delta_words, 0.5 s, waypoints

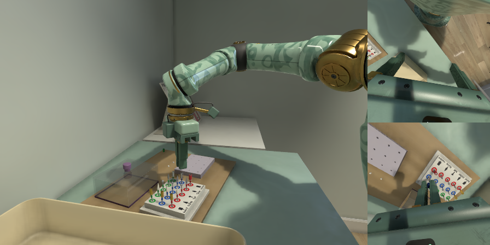R -7 242 545, 0 100 -1, 40 -1 -92, 7. L 273 16 189, 0 100 0, 40 0 -92, 110. Base. Camera 335, 0 24 97, 100 0 0

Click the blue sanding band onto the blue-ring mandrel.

R right 1 down 11 near 1 tipaway 0 close 7 L right 0 B500500500
